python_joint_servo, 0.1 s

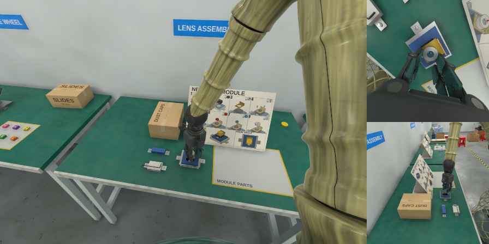R joints 142 9 11 127 -42 -21 27, 575 -184 67, 0 1 -100, 27 -96 -1, 33. Torso joints 610. Base. Camera 132 -24 667, 73 -19 -65, -25 -97 0
arm.servo_j([2.471, 0.164, 0.187, 2.221, -0.732, -0.364, 0.470])
arm.gripper.move(0.033)
torso.move(0.610)
base.move(0.000, 0.000, 0.000)

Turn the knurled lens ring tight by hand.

arm.servo_j([2.482, 0.082, 0.156, 2.221, -0.526, -0.318, 0.731])
arm.gripper.move(0.000)
